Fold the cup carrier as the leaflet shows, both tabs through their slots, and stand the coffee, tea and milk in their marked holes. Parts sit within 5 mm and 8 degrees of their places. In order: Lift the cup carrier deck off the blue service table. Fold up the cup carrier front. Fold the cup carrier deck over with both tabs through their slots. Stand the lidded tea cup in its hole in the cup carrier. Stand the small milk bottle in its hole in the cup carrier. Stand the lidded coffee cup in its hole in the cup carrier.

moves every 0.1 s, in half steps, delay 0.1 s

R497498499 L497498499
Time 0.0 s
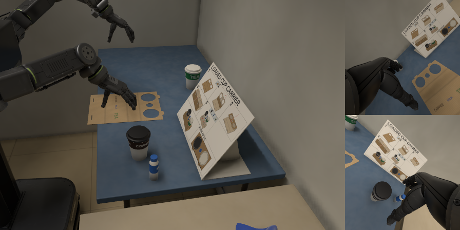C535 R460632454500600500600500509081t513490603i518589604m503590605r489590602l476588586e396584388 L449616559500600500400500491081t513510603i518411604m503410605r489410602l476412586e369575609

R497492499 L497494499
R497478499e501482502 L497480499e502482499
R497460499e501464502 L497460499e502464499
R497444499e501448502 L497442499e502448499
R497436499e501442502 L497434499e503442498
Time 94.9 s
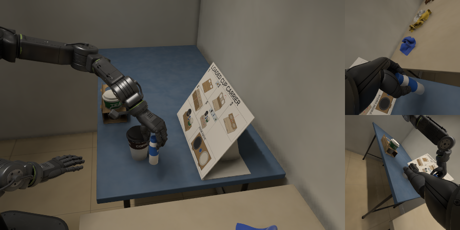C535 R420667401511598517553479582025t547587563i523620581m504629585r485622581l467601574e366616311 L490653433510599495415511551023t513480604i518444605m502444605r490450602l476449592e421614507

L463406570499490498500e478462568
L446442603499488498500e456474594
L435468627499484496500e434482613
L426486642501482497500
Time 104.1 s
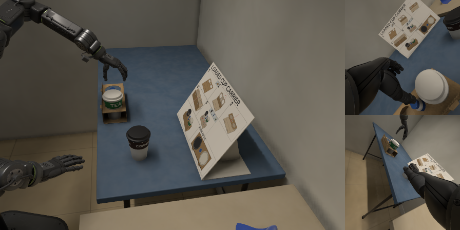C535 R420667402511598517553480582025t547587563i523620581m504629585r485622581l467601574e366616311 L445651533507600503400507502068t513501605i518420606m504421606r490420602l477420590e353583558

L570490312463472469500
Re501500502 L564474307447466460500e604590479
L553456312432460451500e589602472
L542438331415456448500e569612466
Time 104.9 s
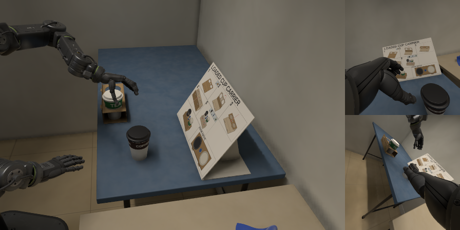C535 R420667402511598517553479582025t547587563i523620581m504629585r485622581l467601574e366616311 L463640480549576458416528453068t513501605i518420606m504420606r490420602l477420590e379610551

L498446479442474474500
L497466492463484484500
hold
hold
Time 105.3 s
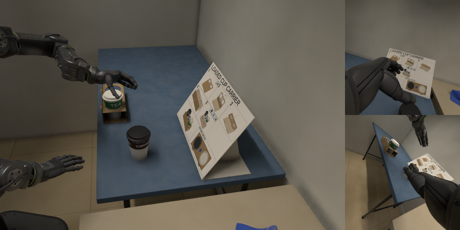C535 R420667402511598517553479582025t547587563i523620581m504629585r485622581l467601574e366616311 L464629475568548445430519431068t513501605i518420606m504420606r490420602l477420590e380621547

hold
hold
hold
L503514498t500506500i500494500m500493500r500494500l499494497
L506532498t500511498i500489498m500488499r500489499l499491495
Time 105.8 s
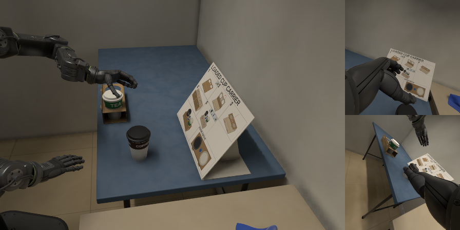C535 R420667402511598517553479582025t547587563i523620581m504629585r485622581l467601574e366616311 L464629475569546444431519430069t513502605i518419606m504420606r490419602l477420590e380622547

L502564499t500515494i500486494m500484495r500484496l500489493
L496594501t501516491i500484491m500485492r500484493l500487491
L491624501t498516490i500483488m500483489r500483489l498482485e472550483
L493642500t499514489i500485488m500489492e470560477
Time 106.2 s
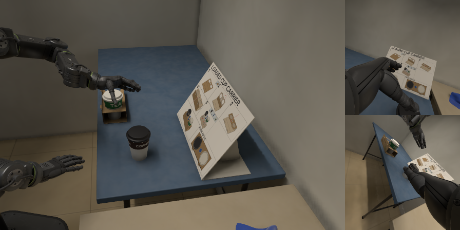C535 R420667402511598517553479582025t547587563i523620581m504629585r485622581l467601574e366616311 L465637474569546444431519430081t513517600i518405602m504404601r490403598l477410584e378625546

L496644501502500499500i500491491m500491493r500493494e473562470
L494634499r500496496l499496495e475560469
L496608501e481548472
L494580499e487536477
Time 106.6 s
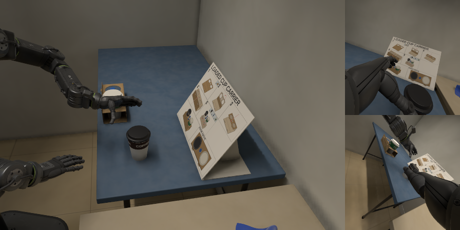C535 R420667402511598517553479582025t547587563i523620581m504629585r485622581l467601574e366616311 L464658475569546444431519430081t512531589i518390590m504390591r490391589l475396572e374634542

L496546501
L497522499
hold
hold
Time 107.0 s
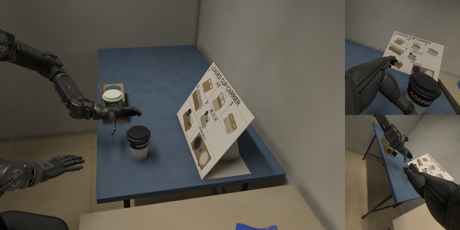C535 R420667402511598517553479582025t547587563i523620581m504629585r485622581l467601574e366616311 L464668475569546444431519430081t512531589i518390589m504389591r489389588l474396571e372639539

hold
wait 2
L504502492t500498503i500503503m500503503r500502502l501503503
L513506484t500496504i500505504m500505504r500505504l501505505
L526512471500498500500t500496504i500505504m500505504l501505505
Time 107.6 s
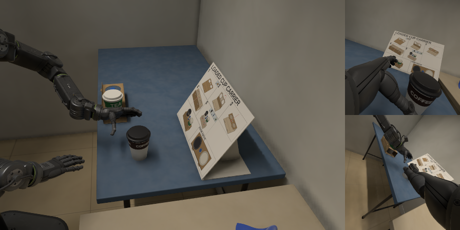C535 R420667402511598517553479582025t547587563i523620581m504629585r485622581l467601574e366616311 L464669474569546444431519430081t512531590i518390590m504390591r489390588l475397572e372639539

L536516460i500505504m500505504r500504504l501505505
L540518452t500498502i500505504m500505504r500504503l500505504
L540516452t500498502i500505504m500505504r500505504l500505504
L533514459t500497502i500505504m500505504r500505504l500504503
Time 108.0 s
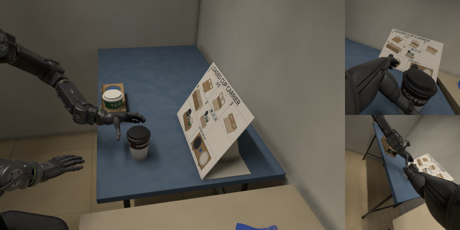C535 R420667402511598517553479582025t547587563i523620581m504629585r485622581l467601574e366616311 L469671469570546445432519430081t512526594i518397596m504397597r490395593l477405581e375644533

L523510470t500496502i500506503m500505503r500505503l500504503
L514504481t500496502i500507504m500506503r500506503l500505504
Lt500495502i500506503m500506503r500505503l500505503
Lt500495503i500504503m500505503r500504503l500504503
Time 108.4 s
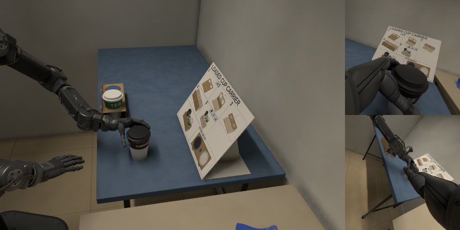C535 R420667402511598517553479582025t547587563i523620581m504629585r485622581l467601574e366616311 L474673463570546445432519430081t512522597i518404600m504403601r490402597l476411585e378648527

Li500504503m500505503r500504503l500505502
Lt500497503i500500499m500505502r500505503l500504502
L497500499t500496502i500500499m500505501r500506502l500498499
Lt500494503m500505500r500506501
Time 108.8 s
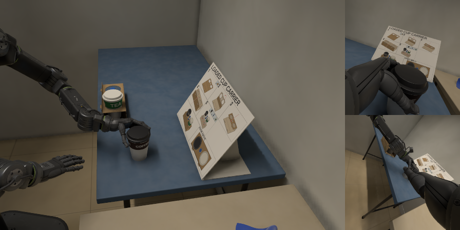C535 R420667402511598517553479582025t547587563i523620581m504629585r485622581l467601574e366616311 L474673463570546445432519430081t512517600i518407603m504410605r490408601l477418589e379649526

Lt500492503m500505500r500505500l500501500
Li500499499m500505500r500505500l500504502
Lt501500500m500505500r500505500l500505502
Li500498499m500505500r500505500l500505502
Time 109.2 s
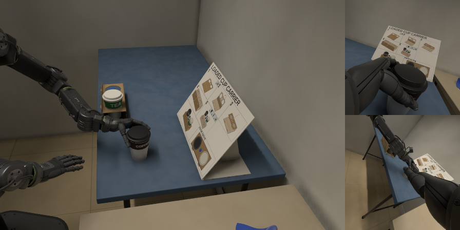C535 R420667402511598517553479582025t547587563i523620581m504629585r485622581l467601574e366616311 L474674463570546445432519430081t512510603i518406601m504417605r490416602l477420590e379649526

Li500497499m500505500r500505500l500503501
Lt500499500m499500500r500497500l500497499
Lt500484504i499505502m500503500l500493497
Lt500469504i499513504m500508500
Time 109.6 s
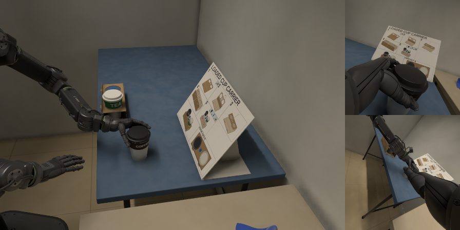C535 R420667402511598517553479582025t547587563i523620581m504629585r485622581l467601574e366616311 L474674463570546445432519430081t513509604i518405600m503420605r490417602l477419590e379649526

L498492501t501460501i499518504m500512499
L502484503t501465500m500516499
L508468512t501464500i500517504m501519498r500503500l500501501e513480516
L518454524499502498500t502465500
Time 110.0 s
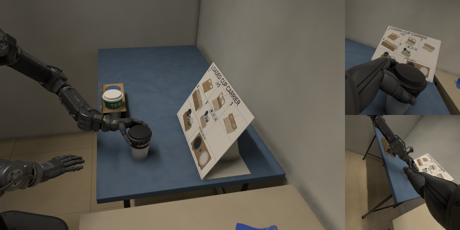C535 R420667402511598517553479582025t547587563i523620581m504629585r485622581l467601574e366616311 L474673463570546445432519430077t511503605i517409601m502417605r490416602l477417588e379649526

L531440544m501520498
L547432565i500515504
L563426585499504498500
L576424601e526430547
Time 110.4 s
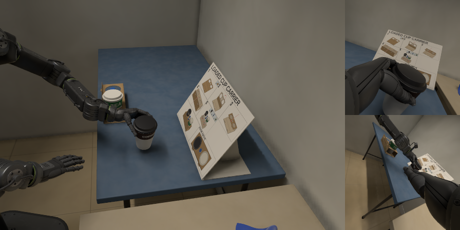C535 R420667402511598517553479582025t547587563i523620581m504629585r485622581l467601574e366616311 L480664470569546444431519430076t511504605i517412603m503418605r490419602l477418589e381643531

L581424612499504498500t505464500i500513503e526424547
L577426620498504497500e521426543
L558434624498504497500e507430543
L537444632498504497500e489432545
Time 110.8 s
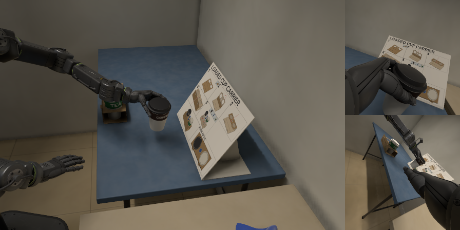C535 R420667402511598517553479582025t547587563i523620581m504629585r485622581l467601574e366616311 L494652489568544441429519432077t512504605i516411603m503418605r490419602l477418589e385629540

L505458638498506497500e469434551
L478470644e448444551
L455482645499506498500e428460547
L440486648499506496500e416478539
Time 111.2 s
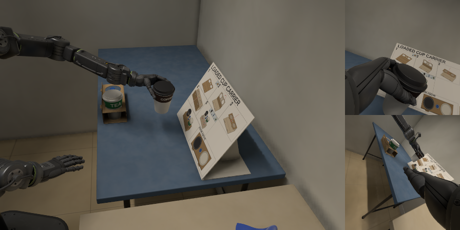C535 R420667402511598517553479582025t547587563i523620581m504629585r485622581l467601574e366616311 L495648508567543439428519434077t512504605i516411603m503418605r490419602l477418589e381622546

L433490650499508496500e414488530
L429492650499508496500
L424492646
L416494642498506497500
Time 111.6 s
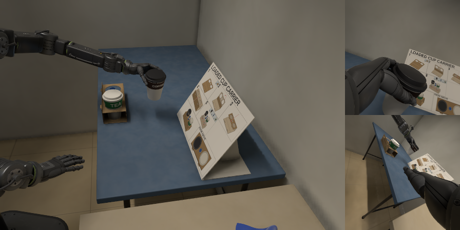C535 R420667402511598517553479582025t547587563i523620581m504629585r485622581l467601574e366616311 L485646532565541436425520437077t512504605i516411603m503418605r490419602l477418589e368618552

L404496631498506497500
L392502619
L376506603499504496500
L364510588t503465500i501514503m500520499
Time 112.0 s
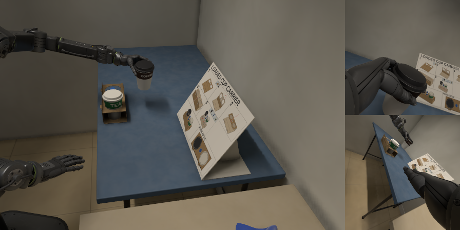C535 R420667402511598517553479582025t547587563i523620581m504629585r485622581l467601574e366616311 L471646552563540433423520439077t512504605i516411603m503418605r490419602l477418589e356617554

L353514571501504497500e394518484
L350518556499504498500e392524475
L361522539
L376524527
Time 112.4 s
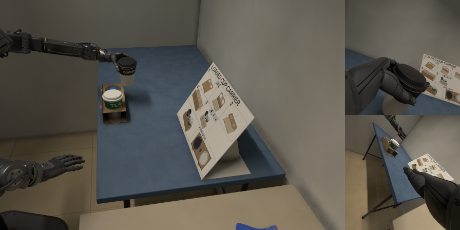C535 R420667402511598517553479582025t547587563i523620581m504629585r485622581l467601574e366616311 L450648563562539432422521441076t512504605i516411603m502418606r490419602l477418589e340619552

L403520514
L430516506
L456510503
hold
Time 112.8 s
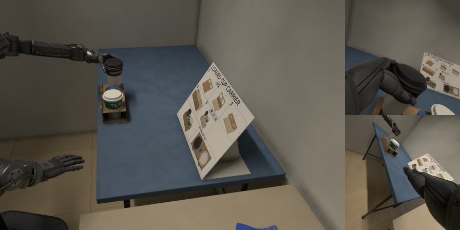C535 R420667402511598517553480582025t547587563i523620581m504629585r485622581l467601574e366616311 L435652566562539432422521441076t512504605i516411603m502418606r490419602l477418589e328621549

hold
hold
L496498498
hold
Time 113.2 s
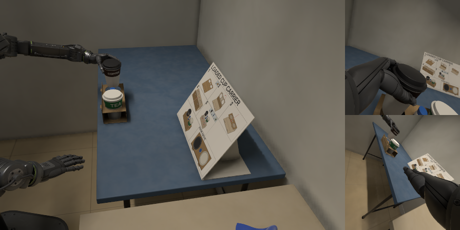C535 R420667402511598517553480582025t547587563i523620581m504629585r485622581l467601574e366616311 L434652566562539432422521441076t512504605i516412603m502418606r490419602l477418589e327622548

hold
Li502512503
L498500497497502499500
L497506495496502501500
L496518493491502501500
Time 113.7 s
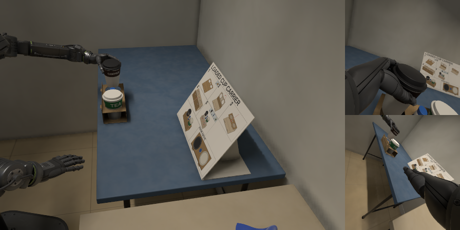C535 R420667402511598517553480582025t547587563i523620581m504629585r485622581l467601574e366616311 L434653566562538431422520441077t512504605i517411603m502418606r490419602l477418589e327622548

L496534493489502502500
L496548493489502502500
L497560495
L498564497
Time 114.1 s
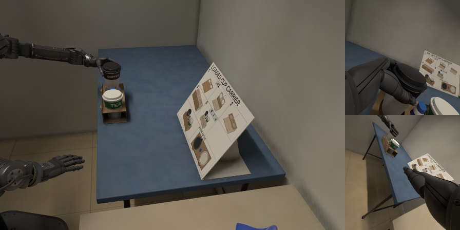C535 R420667402511598517553480582025t547587563i523620581m504629585r485622581l467601574e366616311 L433657565561535429421517441077t512504605i517410603m502418606r490419602l477418589e328624547

L499564498
L499556498
L498546497
L498534497
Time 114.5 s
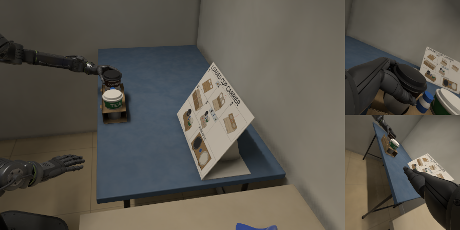C535 R420667402511598517553480582025t547587563i523620581m504629585r485622581l467601574e366616311 L433669565560534428421516441077t512504605i517410603m502418606r490419602l477418589e333631545

L498522497
L497512499t503466500i500514503
hold
hold
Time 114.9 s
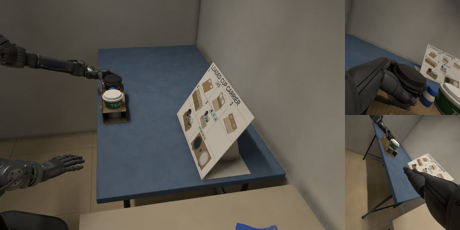C535 R420667402511598517553480582025t547587563i523620581m504629585r485622581l467601574e366616311 L433672565560534428421516441077t512504605i517410603m502418606r490419602l477418589e334633544

hold
hold
Lt501483502i500507502m500510500
Lt499500500i500500501m500501500
Lt500501500i500499500m500499500r500499500l500499500
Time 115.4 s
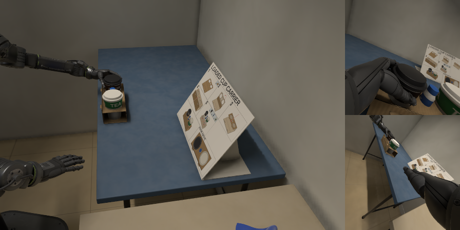C535 R420667402511598517553480582025t547587563i523620581m504629585r485622581l467601574e366616311 L433673565560535428421516441077t512504605i517410602m503418606r490419602l477418589e334633544

Lt500501500i500499499m500498500r500498500l500498499
Li500499498m500498500r500497500l500498499
Lt500501500i500498498m500497500r500496500l500497499
Lt501511495i500490494m500488496r500487497l500491495
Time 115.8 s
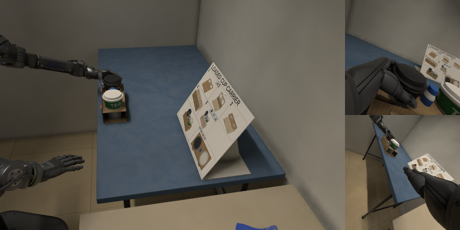C535 R420667402511598517553480582025t547587563i523620581m504629585r485622581l467601574e366616311 L433673565560535428421516441081t512507604i517408601m503416606r490417602l477418589e334633544

L499498498t505518490i500484490m500487494r500485494l500488491
Lt501516490i501488492m501488493l500490493
Lt500507495i501495497m501492495r500492495l500493495
Lt498501500i500501501l499495496
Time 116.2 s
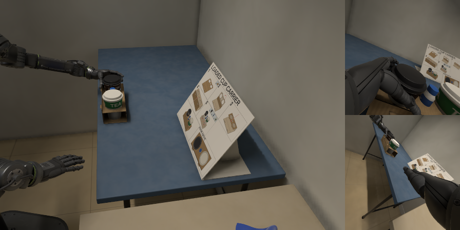C535 R420667402511598517553480582025t547587563i523620581m504629585r485622581l467601574e366616311 L433673565560535428421516441081t514523596i517393592m503403600r490402597l477406581e334633544

Li500503503
Lt500499500i500504503
Li500504503l500499499
hold
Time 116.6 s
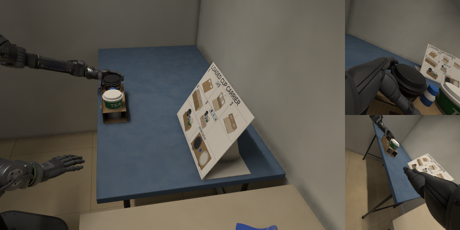C535 R420667402511598517553480582025t547587563i523620581m504629585r485622581l467601574e366616311 L433673565560535428421516441081t513524596i518395595m503398598r490397595l476401577e334633544

L497498499
L494494506
L488488515
L482476527
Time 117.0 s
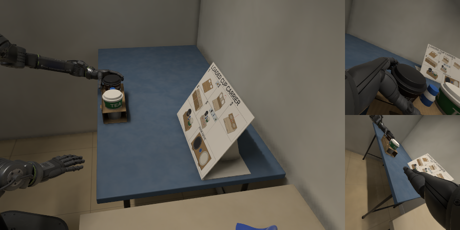C535 R420667402511598517553480582025t547587563i523620581m504629585r485622581l467601574e366616311 L433673566560535428421516441081t513523596i518398596m503398598r490397595l476401577e334632545

L475460538
L470440546
L467420548
L463412553
